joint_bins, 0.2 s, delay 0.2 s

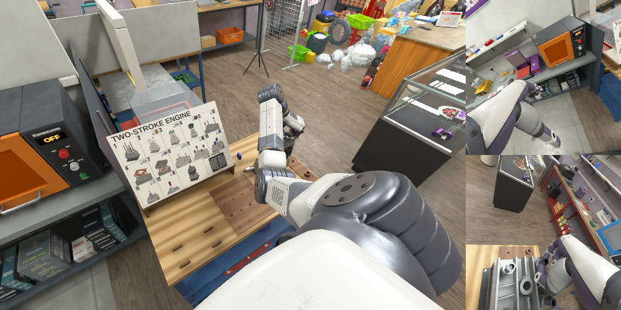R joints 34 20 42 71 -48 -104 78, 403 -664 241, 1 0 -100, -73 -68 -1, 1, tips 21 36 106, 18 59 108, 6 45 62, -10 43 56, -22 42 51. L joints -13 67 52 118 85 -95 16, 395 467 514, 0 -17 -98, -100 -1 0, 96, tips 15 12 123, 21 -106 124, 4 -106 125, -13 -107 122, -28 -104 102. Torso joints 904. Base. Head -44 47. Camera 107 -54 815, 49 -48 -73, -70 -72 0

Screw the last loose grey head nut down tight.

132 127 133 125 122 129 131 0 128 128 128 128 128 128 128 128 128 128 128 128 128 128 128 128 128 128 128 128 128 128 255 128 128 128 128 128 128 128 128 128 128 128 128 128 128 128 128 128 128 128 128 128
